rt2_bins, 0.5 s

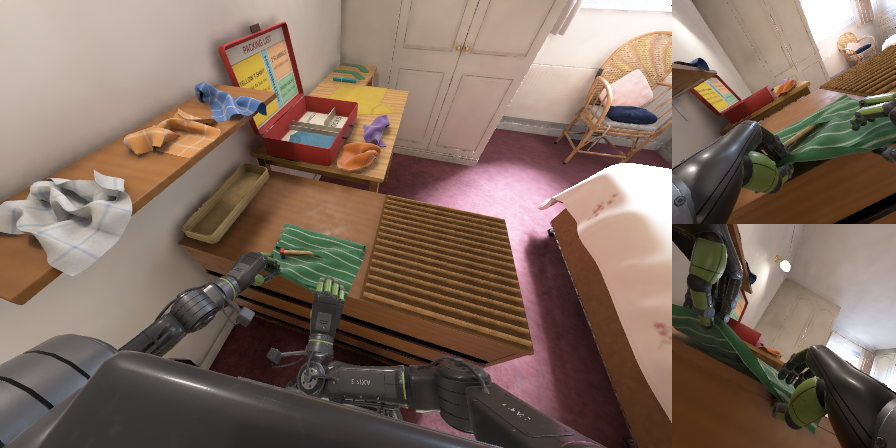R 357 110 696, 83 14 -55, 56 -5 83, 31, tips 15 24 124, 21 69 125, 4 71 125, -13 69 122, -27 71 109. L 358 254 736, 40 -24 -88, -90 10 -43, 0, tips 16 -43 122, 21 -56 125, 4 -56 125, -12 -55 121, -27 -54 109. Base. Head 12 50. Camera 95 18 1313, 63 13 -77, 21 -98 0

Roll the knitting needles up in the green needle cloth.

0 125 128 130 130 155 128 209 128 132 129 128 122 129 128 122 128 128 123 128 128 123 128 128 128 128 128 128 128 255 128 128 128 128 128 128 128 128 128 128 128 128 128 128 128 128 128 128 128 128
